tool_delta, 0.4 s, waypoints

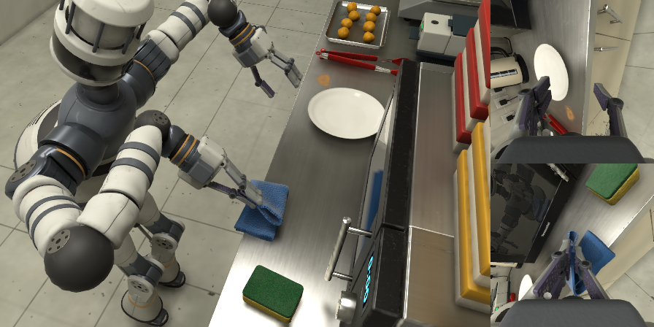R 11 634 474, 79 55 -27, -62 71 -34, 5. L 92 628 823, 63 75 -21, -71 67 24, 75. Camera 711, 0 75 66, 100 0 0

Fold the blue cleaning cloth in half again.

R507526508489495535496 L500500500500500500500
